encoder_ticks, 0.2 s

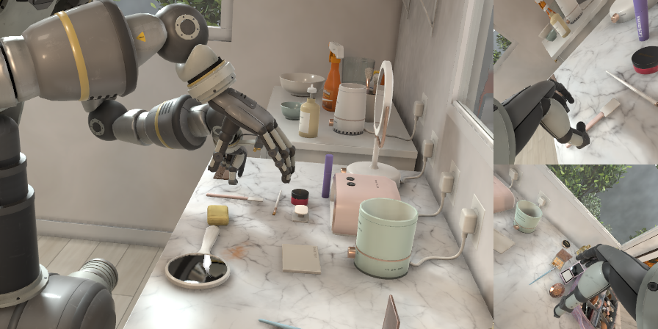R joints 62 67 -47 108 57 -70 36, 596 -333 265, 0 0 -100, 100 0 0, 81, tips 13 -10 103, 18 89 104, 3 90 105, -11 90 102, -24 88 86. L joints 25 2 -21 93 -31 -113 93, 523 184 38, 0 0 -100, -10 -100 0, 25, tips 13 -13 91, 13 -64 91, 5 -37 60, -8 -34 53, -18 -34 48. Torso joints 253. Camera 663 -1087 545, -9 94 -34, 99 11 5
2748,2808,1509,3273,2698,1253,2461,81,13,-10,103,18,89,104,3,90,105,-11,90,102,-24,88,86,2337,2074,1811,3102,1695,768,3104,25,13,-13,91,13,-64,91,5,-37,60,-8,-34,53,-18,-34,48,253

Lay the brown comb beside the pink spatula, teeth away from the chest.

2748,2808,1509,3273,2698,1253,2460,81,13,-10,103,18,89,104,3,90,105,-11,90,102,-24,88,86,2307,2131,1803,3173,1738,802,3024,35,12,-6,93,13,-71,93,5,-37,62,-8,-34,54,-18,-34,48,253
